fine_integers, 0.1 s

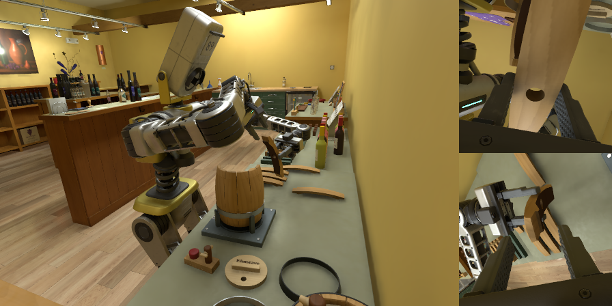R 316 100 336, 27 56 -78, -35 -70 -62, 50. L 354 180 221, -42 -88 -24, 90 -43 0, 44. Base. Camera 557 -791 554, -36 88 -31, 93 37 -5
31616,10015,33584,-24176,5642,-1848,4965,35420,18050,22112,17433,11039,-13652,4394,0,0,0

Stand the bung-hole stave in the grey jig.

31649,10201,33489,-24118,5519,-1982,4965,35431,18050,22212,17455,11022,-13639,3399,0,-1,0
